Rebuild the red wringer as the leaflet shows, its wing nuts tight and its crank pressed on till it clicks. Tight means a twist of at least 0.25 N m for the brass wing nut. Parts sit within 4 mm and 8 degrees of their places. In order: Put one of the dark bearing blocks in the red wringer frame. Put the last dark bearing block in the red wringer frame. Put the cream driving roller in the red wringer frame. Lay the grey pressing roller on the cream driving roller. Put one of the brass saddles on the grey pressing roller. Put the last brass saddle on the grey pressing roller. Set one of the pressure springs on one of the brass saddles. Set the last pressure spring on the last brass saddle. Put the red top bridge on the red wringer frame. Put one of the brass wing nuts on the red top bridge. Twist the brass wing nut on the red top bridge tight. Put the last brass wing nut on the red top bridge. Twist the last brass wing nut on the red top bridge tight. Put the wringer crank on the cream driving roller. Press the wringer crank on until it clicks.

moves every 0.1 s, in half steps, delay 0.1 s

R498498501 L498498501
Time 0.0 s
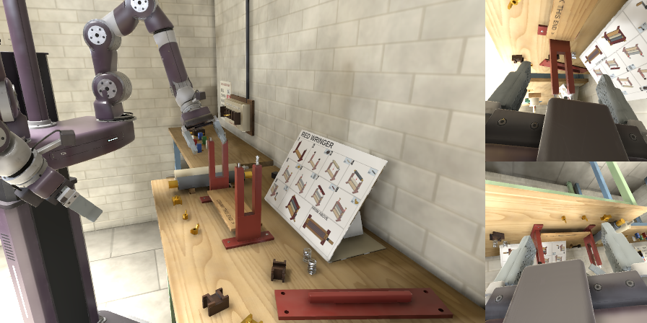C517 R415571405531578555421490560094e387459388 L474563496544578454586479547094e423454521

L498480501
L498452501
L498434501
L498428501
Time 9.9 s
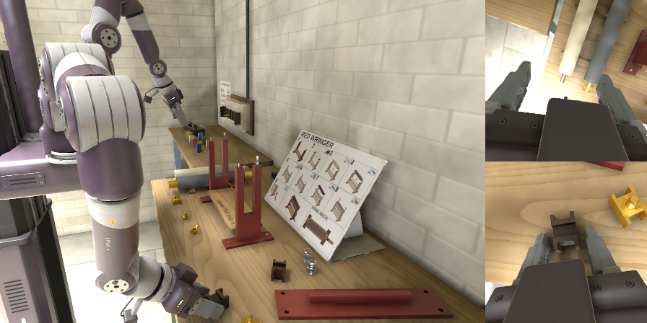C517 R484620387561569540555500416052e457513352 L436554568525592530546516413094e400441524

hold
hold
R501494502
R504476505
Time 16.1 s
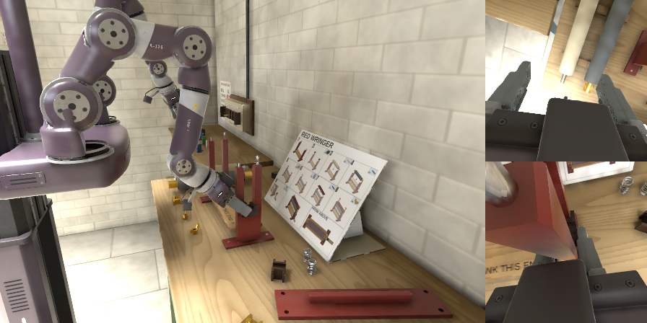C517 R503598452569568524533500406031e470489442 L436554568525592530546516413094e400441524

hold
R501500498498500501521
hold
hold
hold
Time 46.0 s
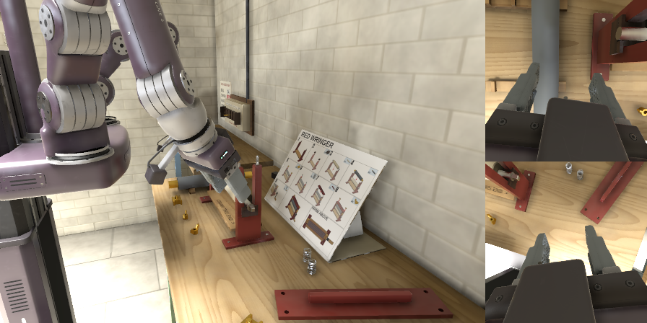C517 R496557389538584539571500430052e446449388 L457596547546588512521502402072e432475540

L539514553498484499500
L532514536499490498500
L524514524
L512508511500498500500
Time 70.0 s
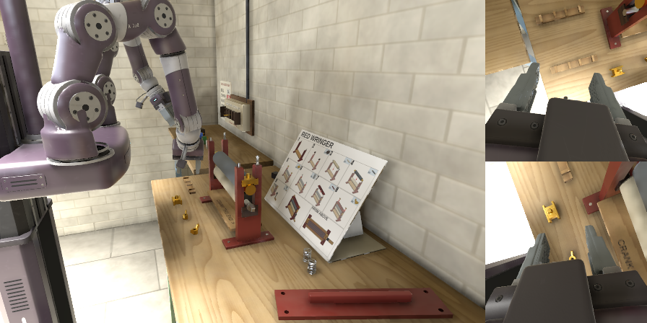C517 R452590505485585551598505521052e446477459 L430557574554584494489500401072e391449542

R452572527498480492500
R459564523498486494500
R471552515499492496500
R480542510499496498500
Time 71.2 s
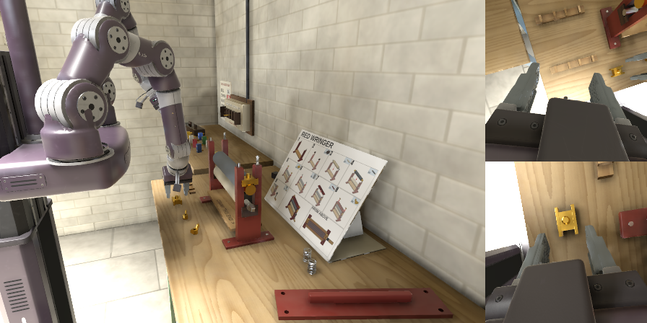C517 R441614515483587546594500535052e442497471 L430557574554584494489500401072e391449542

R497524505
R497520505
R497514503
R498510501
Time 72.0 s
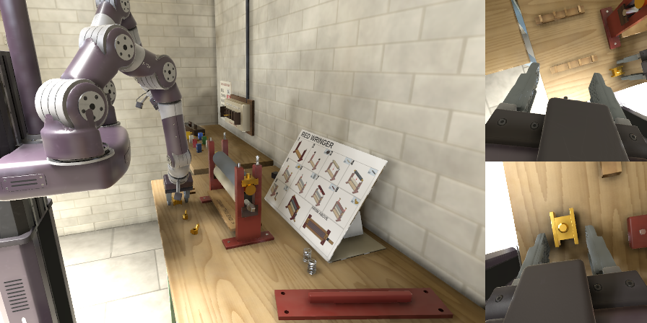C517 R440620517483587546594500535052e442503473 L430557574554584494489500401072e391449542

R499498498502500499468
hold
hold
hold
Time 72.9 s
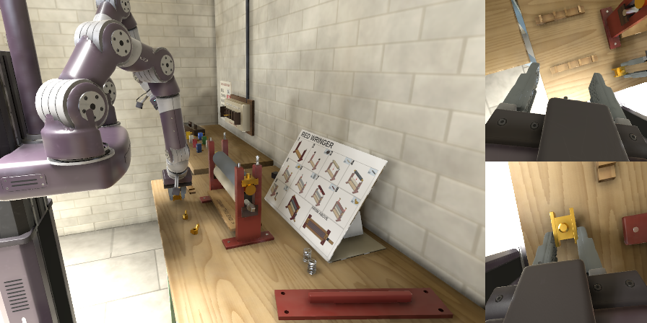C517 R440612516484586548596501530031e440495471 L430557574554584493489499401072e392449542

R491410498503530516500
R494412500501534516500
R498420501499534517500
R502424501498534515500
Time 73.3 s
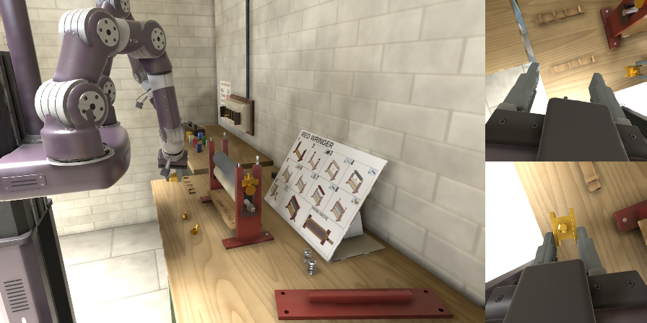C517 R439594517487584552599512506031e437479466 L430557574554584493489499401072e391449542

R507432504496536514500
R509436503493536512500
R511440503492536509500
R516444504493536506500
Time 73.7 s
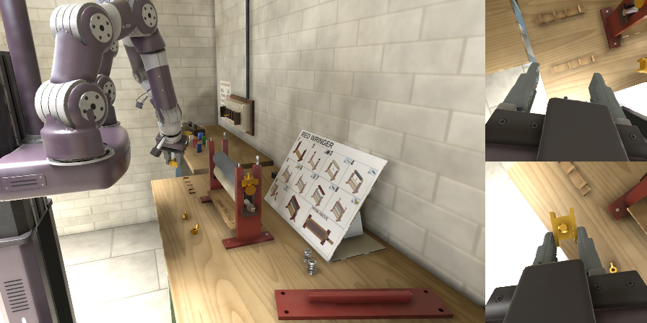C517 R441580517494586551596519479031e433467461 L430557574554584493489499401072e391449542

R518448505493538504500
R522450504492538500500
R523452506491538498500
R525452505491538497500
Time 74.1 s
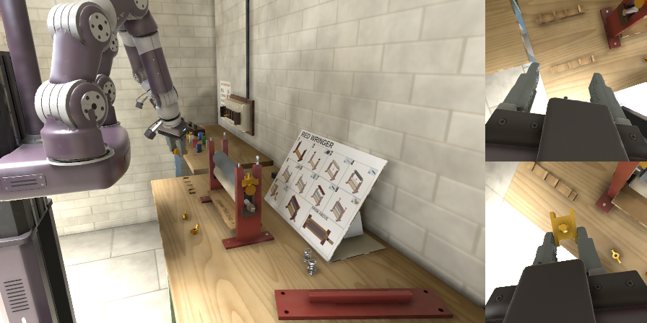C517 R446570519506589546586518453031e430459459 L430557574554584494489500401072e391449542

R527454506493538496500
R530456508494538493500
R533458507493538492500
R535456506493536490500
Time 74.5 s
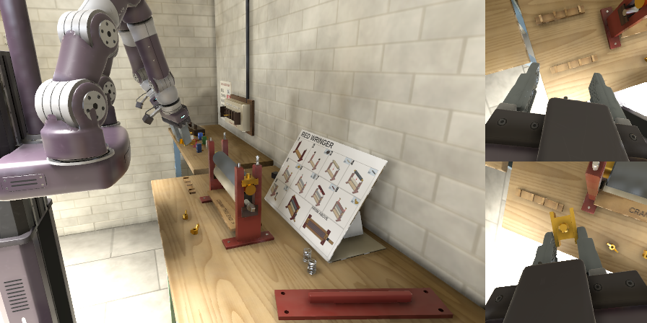C517 R451562520519590538573513432031e427454459 L430557574554584494489500401072e391449542

R538454509495536489500
R543454510497536489500
R553454515496536487500
R562458517496536487500
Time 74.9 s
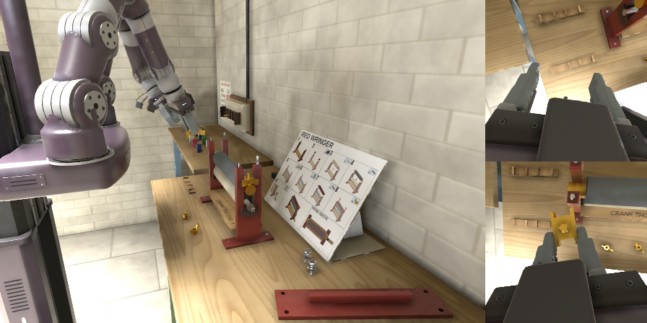C517 R461552522537590525550504413031e426453459 L430557574554584494489500401072e391449542

R565472520498530488500
R563488521499522490500
R546506513500514494500
R527518506501508496500
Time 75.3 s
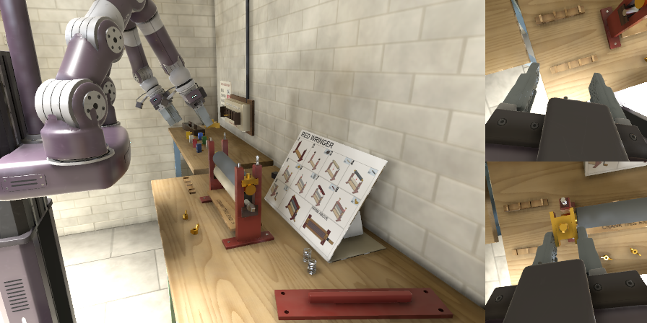C517 R474550526545588516534500406031e429457464 L430557574554584494489500401072e391449542

R509514502
hold
hold
hold
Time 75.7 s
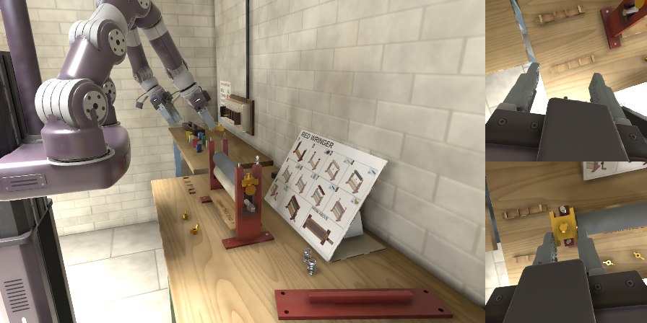C517 R475552527547587516533499406031e430459465 L430557574554584494489500401072e391449542

R502510499
R504524501499500498500
R504532499
R499530498501500498500
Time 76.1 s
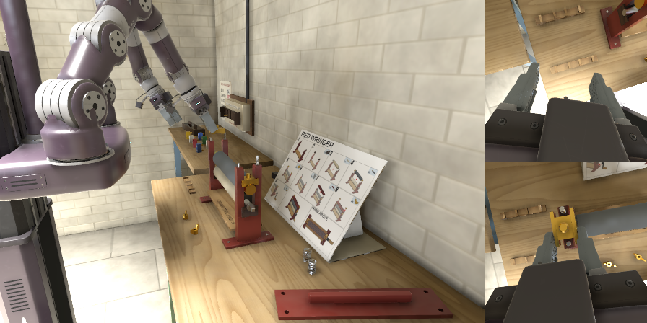C517 R476557527547587515533499406031e431461468 L430557574554584494489500401072e391449542

R499524498
R499520496
R499518496
R499518496
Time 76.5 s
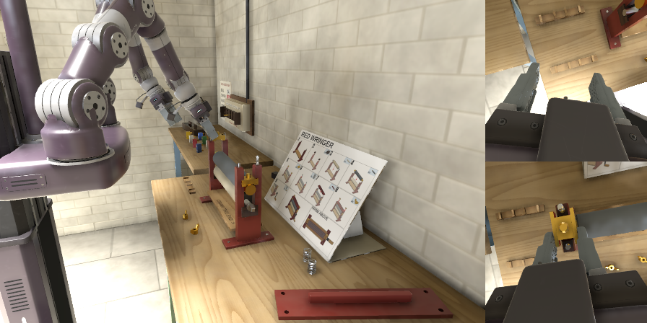C517 R476562527548586516533499406031e432464470 L430557574554584494489500401072e391449542

R499522496
R497526497
R497528497
R499528496
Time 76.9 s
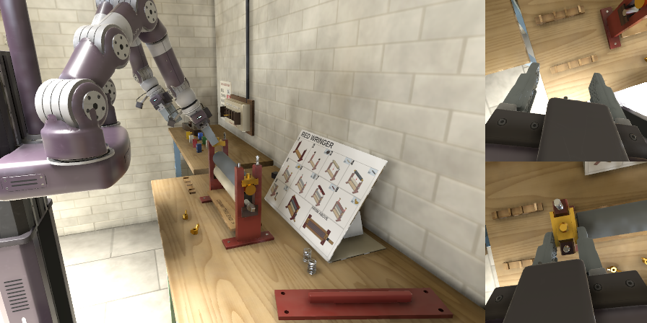C517 R476568527548586516533499406031e432467473 L430557574554584494489500401072e391449542

R499524498
R499522496
R499514496
R499508496
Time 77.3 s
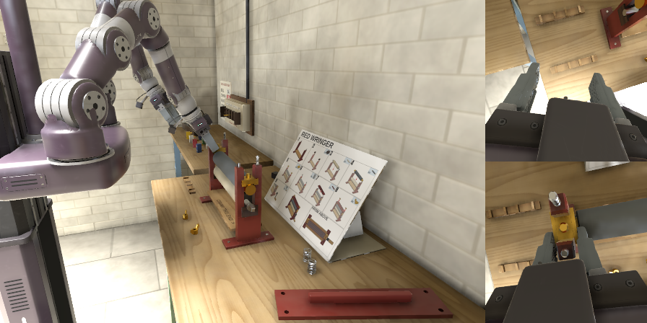C517 R476573527548586516533499406031e433471475 L430557574554584494489499401072e391449542

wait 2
R499498496
hold
R499498496500500500521
hold
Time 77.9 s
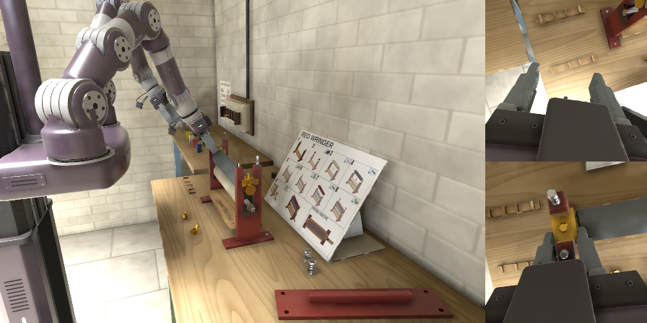C517 R476574527548586516533499406031e433471475 L430557574554584493489499401072e391449542

hold
hold
hold
hold
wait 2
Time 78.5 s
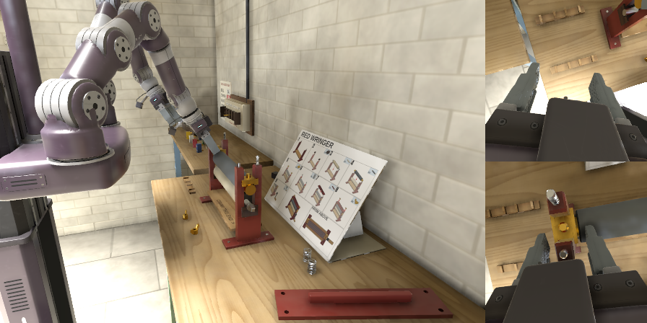C517 R476574527548586516533499406052e433471475 L430557574554584493489499401072e391449542

R499498498e498510492 Le501500504
Re496516487 Le502500506
Re493518485 Le502500506
Re493516485 Le499500504
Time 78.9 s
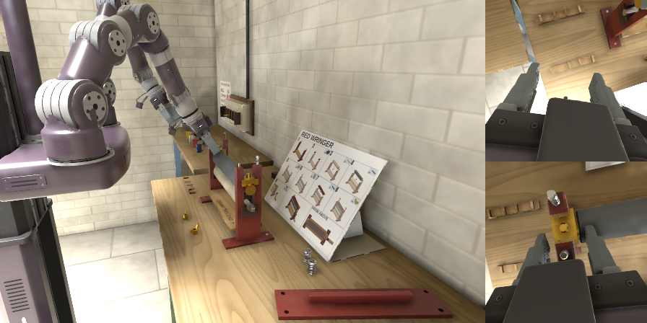C517 R476574527548586516533499406052e432473473 L430557574554584494489500401072e392449543

R498498499e495518485 Le499500502
Re495520483 Le500498500
Re495522483 Le502500501
Re494524481 Le502500501
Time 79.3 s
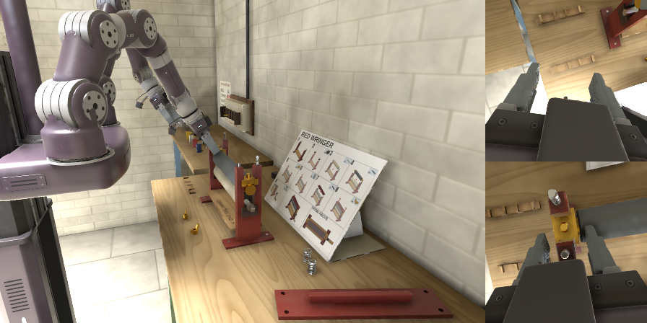C517 R476574527548586516533499406052e431477469 L430557574554584494489500401072e392449543

R495488497500500500492
R485468492502498501500
R478446488
R480426483504496501500
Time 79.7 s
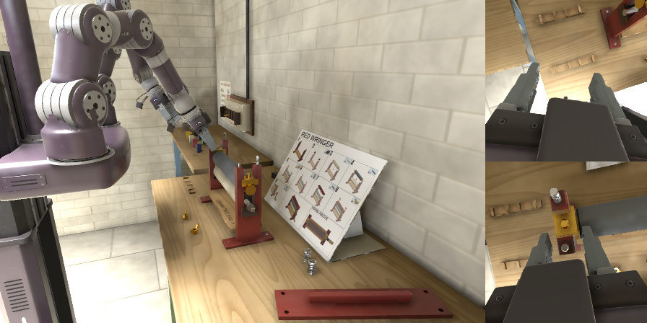C517 R473568526547587517534500406044e429475464 L431557574554584493489499401072e392449543

R495412476505494503500
R523408466505492503500
R549414456504492501500
R570428448504492499500
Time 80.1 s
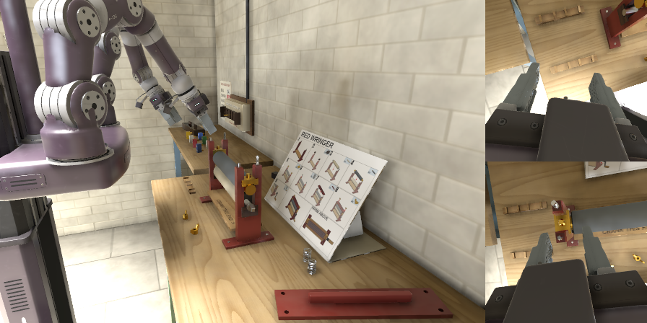C517 R477550520545586524539504408044e429462453 L430557574554584493489499401072e392449543

R579442443503492497500
R583456437503492495500
R584470433502492493500
R584482427502492491500
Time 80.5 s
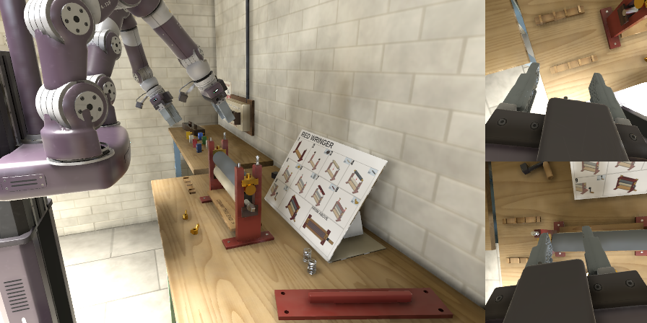C517 R494541507545584529546506411044e433456442 L430557574554584493489499401072e392449543

R583494423499492490500
R582504419497492490500
R579514416497494490500
R576524412497494490500e537506478
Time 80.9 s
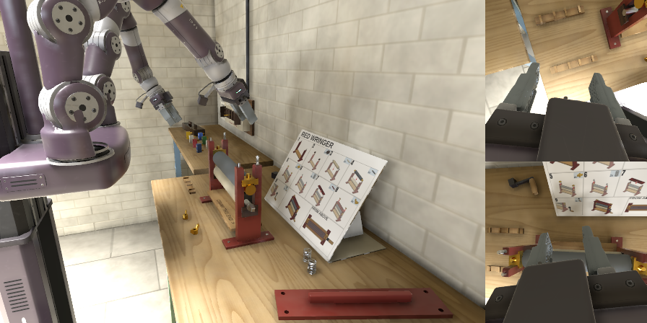C517 R511542491548582531552502414044e440454436 L430557574554584493489499401072e392449543

R572530414496494493500e542512479
R567536411493494496500e544518478 Le501502496
R562542408493494496500
R558552407493494498500
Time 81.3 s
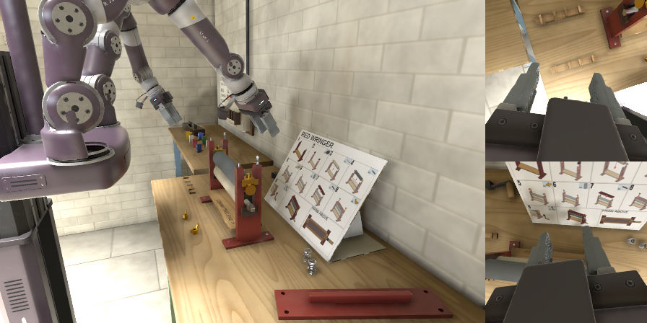C517 R525550474549581531556497417044e448459432 L430557574554584493489499401072e391449543

R551556407494494500500
R544562410494492502500
R539568413495490504500
R532572419497490503500
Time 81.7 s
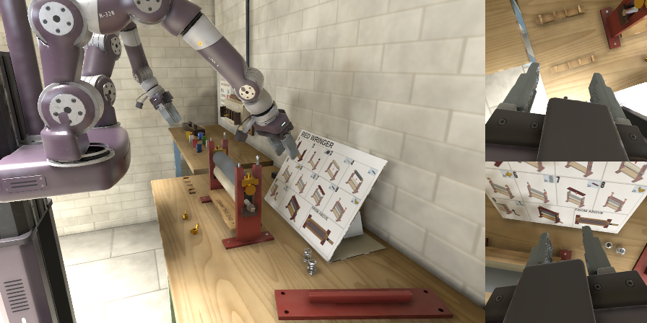C517 R535563456546583531562495421044e455472425 L430557574554584493489500401072e391449543

R528576419497490505500
R523580422499490504500
R517584426499492504500
R514586429499492504500
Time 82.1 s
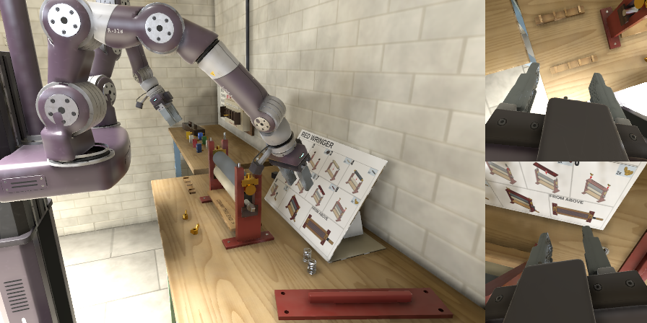C517 R540579440540585534568497426044e463486417 L431557574554584494489500401072e392449543

R510590436501494502500
R505592446501496502500
R502588458501496502500
R502576472
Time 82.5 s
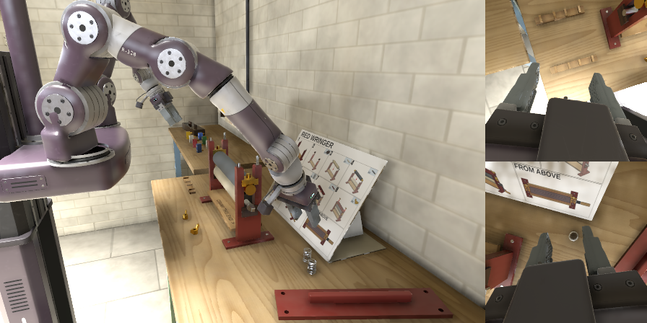C517 R542598428536586536571500430044e470501411 L431557574554584494489500401072e391449543

R502564487500498500500
R501548496
R500530500
R500512500
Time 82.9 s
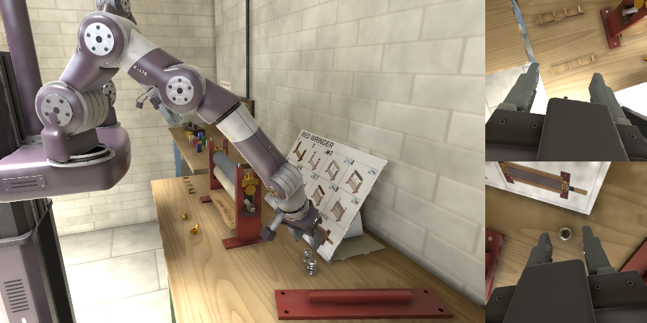C517 R542609427535586537572500431044e473511410 L431557574554584494489500401072e391449543

R500502500
hold
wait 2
R499516504502500499500
R501530510
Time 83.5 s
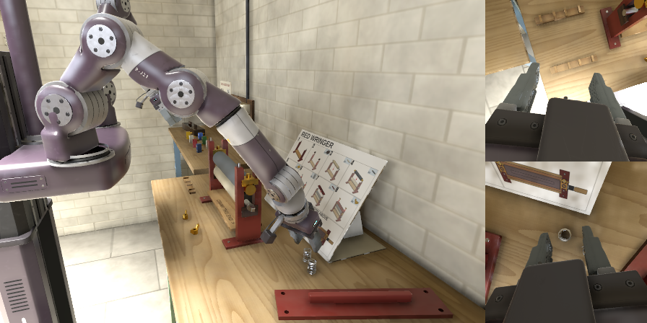C517 R543610427536586537572500430044e473512410 L431557574554584494489500401072e391449543

R503534511
R502526508
R502518506
R501510502
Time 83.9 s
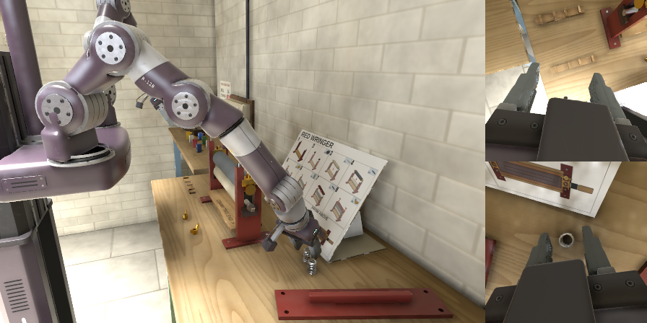C517 R543617429536586537572500431044e474518411 L431557574554584494489500401072e391449543

R500506500
hold
hold
hold
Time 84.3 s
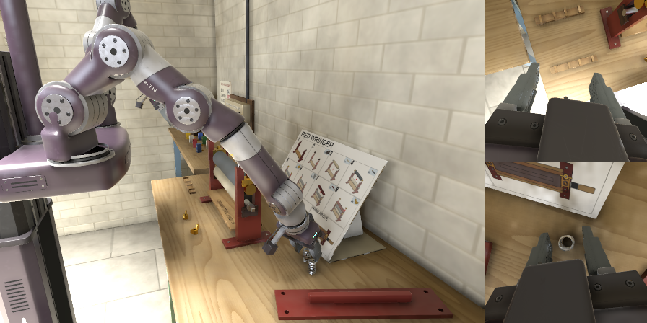C517 R544618430536586537572500431044e475519411 L431557574554584494489500401072e391449543

R498498499500500500472
hold
hold
hold
R498486499
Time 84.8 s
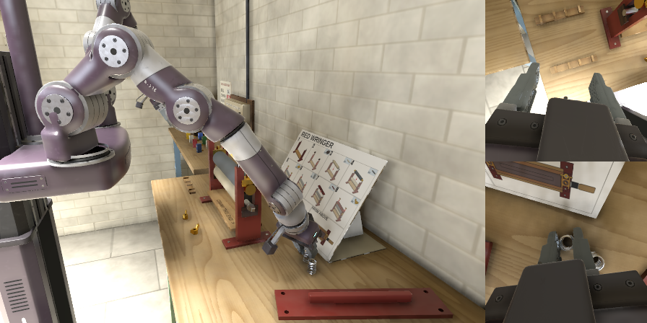C517 R543618430536586537572500431021e475519411 L431557574554584494489500401072e391449543

R498468499497502503494
R493448496489506505500
R484434494483508512500
R475430495475512516500
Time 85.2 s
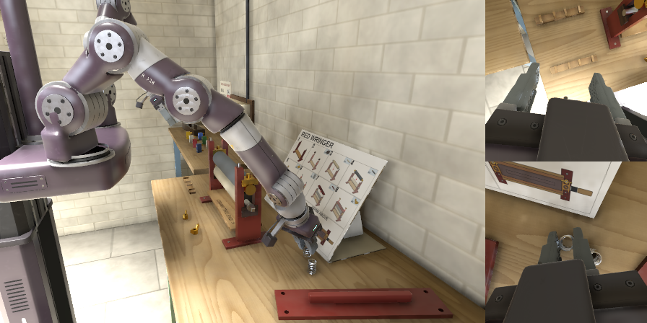C517 R543611429535588532570498428021e474507413 L431557574554584494489500401072e391449543

R472434496472514519500
R467440495472514519500
R463442496472516517500
R458436498475518516500
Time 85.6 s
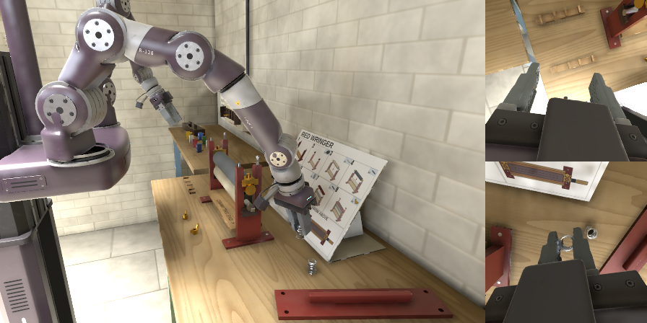C517 R537597428525596511563493423021e475489420 L431557574554584494489500401072e391449543

R449424503486518515500
R442418509496520507500
R438416517504520499500
R437418521510520491500
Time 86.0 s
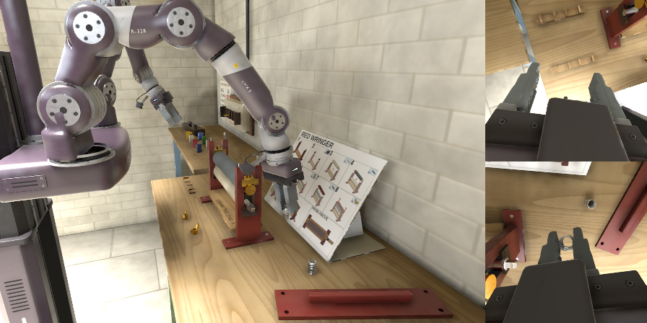C517 R526582430520598500552490415021e464473423 L431557574554584494489500401072e391449543

R441424526514518483500
R447426531518516478500
R448430536523512479500
R452432542523508480500e420450491 Le502500499
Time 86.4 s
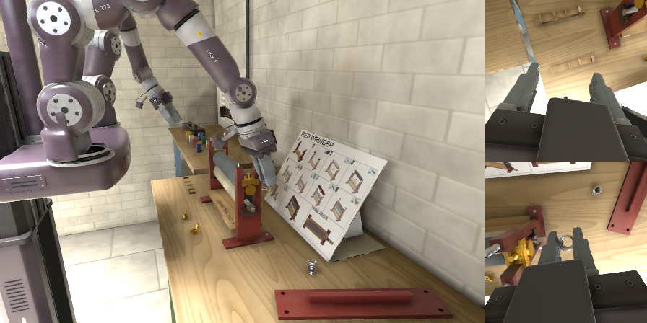C517 R515566436535594508539493408021e445460422 L430557574554584493489499401072e392449543

R456436547520506482500e437448498 Le502500499
R465444550514506485500e456452505 Le502500499
R476456551510504491500e474464510 Le500502500
R487472548505502496500e485482513
